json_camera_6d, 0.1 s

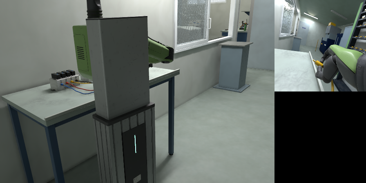R 88 -176 1697, 32 58 75, 82 -57 9, 3, tips 18 33 106, 18 58 107, 6 45 63, -10 43 56. Base. Camera 1343, -4 -95 -32
{"arm": {"position": [0.088, -0.176, 1.697], "rotation": [-0.476, -0.586, 0.656, 0.819, -0.567, 0.088], "gripper": 0.003, "thumb": [0.018, 0.033, 0.106], "index": [0.018, 0.058, 0.107], "middle": [0.006, 0.045, 0.063], "ring": [-0.010, 0.043, 0.056]}, "base": [0.000, 0.000, 0.000]}

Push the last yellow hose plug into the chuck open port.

{"arm": {"position": [0.087, -0.176, 1.698], "rotation": [-0.478, -0.585, 0.656, 0.818, -0.568, 0.089], "gripper": 0.000, "thumb": [0.018, 0.041, 0.103], "index": [0.020, 0.048, 0.101], "middle": [0.007, 0.045, 0.063], "ring": [-0.010, 0.042, 0.056]}, "base": [-0.004, 0.000, 0.040]}
